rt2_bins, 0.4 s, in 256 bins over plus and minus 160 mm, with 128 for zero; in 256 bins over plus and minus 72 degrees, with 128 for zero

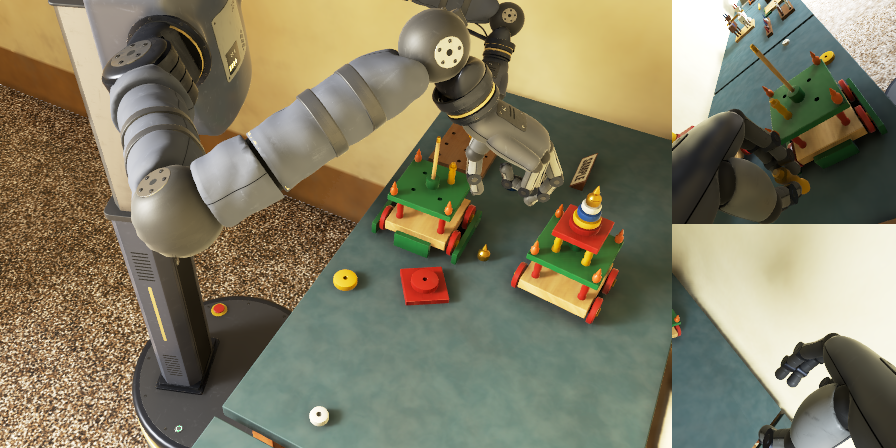R 559 -350 536, 0 0 -100, 100 0 0, 48, tips 15 16 124, 23 78 125, 6 79 125, -10 40 66, -21 39 59. L 565 263 184, -3 -12 -99, 23 97 -13, 5, tips 15 -35 124, 23 -54 125, 6 -56 125, -10 -41 57, -21 -40 52. Base. Camera 447 -990 1101, -10 69 -71, 99 15 0

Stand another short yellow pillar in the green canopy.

0 128 128 128 128 128 128 128 128 128 128 128 128 128 128 128 128 128 128 128 128 128 128 133 65 160 128 128 106 255 128 128 128 128 128 128 128 128 128 128 128 128 128 128 128 128 128 128
